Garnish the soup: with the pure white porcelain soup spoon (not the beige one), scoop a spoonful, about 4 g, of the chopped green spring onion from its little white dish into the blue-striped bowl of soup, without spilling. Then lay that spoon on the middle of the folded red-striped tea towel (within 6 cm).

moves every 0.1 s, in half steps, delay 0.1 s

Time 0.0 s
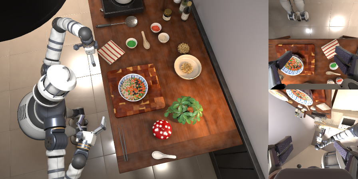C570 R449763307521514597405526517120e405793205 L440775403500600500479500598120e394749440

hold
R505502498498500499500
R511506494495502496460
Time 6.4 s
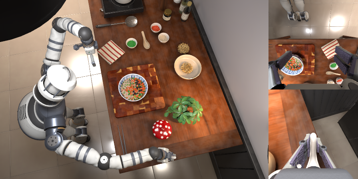C570 R564839258558581493488500401016e464789252 L440775403500600500479500598120e394749440

R495470507
R488444519500496500500
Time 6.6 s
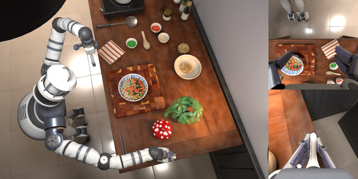C570 R564837258558581493488500401016e464788252 L440775403500600500479500598120e394749440

R482424531500490500500
R474414550500484500500
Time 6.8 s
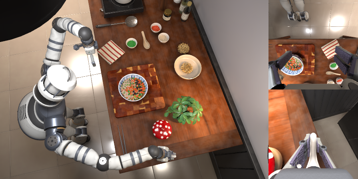C570 R562831260559581494490500401016e463786250 L440775403500600500479500598120e394749440

R468416565500480500500
R462424577501476503500e491466492
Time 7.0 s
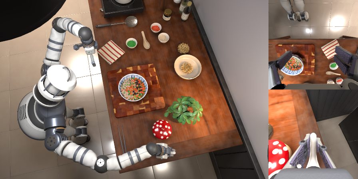C570 R561824264559581496494500400016e462781248 L440775403500600500479500598120e394749440

R458430588501474503500e493472497
R453440595501472503500e494474499
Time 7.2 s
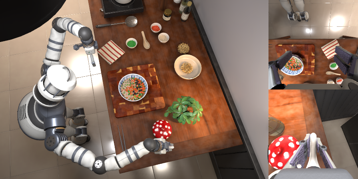C570 R556815274559581502504500400016e460777247 L440774403500600500479500598120e394749440

R449450598500472500500e494476499 L499502502500500500460
R448458602502472501500e496478505 L502504505498496499460
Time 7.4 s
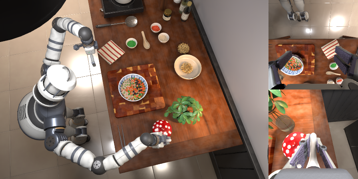C570 R551809283558581507513500401016e459774247 L440775403500600500479500598120e394749440

R447464603501474503500e499480513 L504508511496492500460e502516510
R443468606501472503500e503480519 L508514521490484502500e505528518
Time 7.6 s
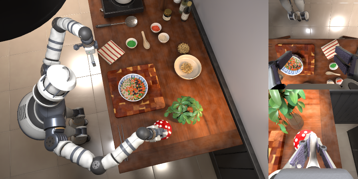C570 R547806290558580512520500402016e459772247 L440775403500600500478500598120e394749441

R443472606499472502500e504482521 L513520532488478503500e499532522
R442476606500472500500e505484524 L514526539485472504460
